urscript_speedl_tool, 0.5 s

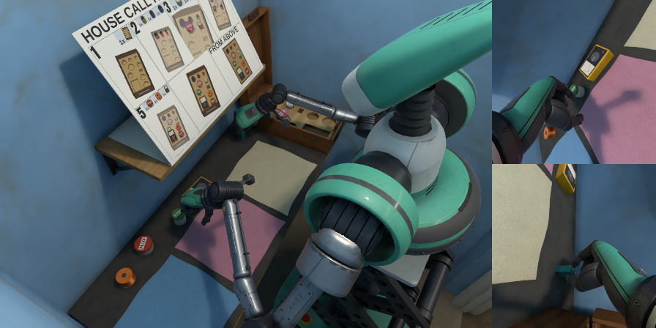R -41 869 922, -27 88 38, -85 -4 -52, 4, tips 15 32 124, 16 58 126, 7 43 68, -10 41 61, -21 40 55. L -160 826 512, -19 96 -18, 69 -1 -73, 18, tips 15 -24 124, 15 -70 125, 6 -43 74, -10 -40 66, -21 -39 60. Base. Camera 912, -2 76 65, 100 3 0

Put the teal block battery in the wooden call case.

speedl(in_tool([-0.023, -0.001, -0.056, 0.00, 0.00, 0.00]), a=5) # right
rq_move(255) # right
set_thumb([0.000, 0.000, 0.000]) # right
set_index([0.000, 0.000, 0.000]) # right
set_middle([0.000, 0.000, -0.008]) # right
set_ring([0.000, 0.002, -0.005]) # right
set_little([-0.001, 0.003, -0.005]) # right
speedl(in_tool([0.000, 0.000, 0.000, 0.00, 0.00, 0.00]), a=5) # left
rq_move(206) # left
set_thumb([0.000, 0.000, 0.000]) # left
set_index([0.000, 0.000, 0.000]) # left
set_middle([0.000, 0.000, 0.000]) # left
set_ring([0.000, 0.000, 0.000]) # left
set_little([0.000, 0.000, 0.000]) # left
set_base([0.000, 0.000, 0.000])
